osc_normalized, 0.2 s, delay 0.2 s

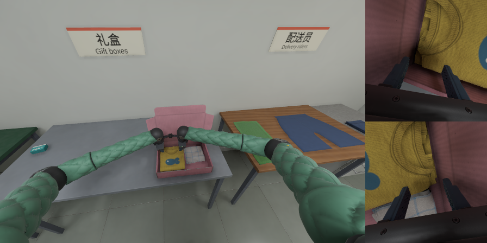R 779 -37 76, 30 10 -95, 95 4 31, 60. L 774 98 76, 31 -8 -95, -95 -3 -31, 60. Base. Camera 152 -6 819, 78 -6 -63, -8 -100 0

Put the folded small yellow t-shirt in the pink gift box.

[-0.088, -0.005, 0.110, -0.010, 0.062, 0.000, -0.36, -0.087, -0.006, 0.109, 0.004, 0.065, 0.000, -0.40, 0.000, 0.000, 0.000]
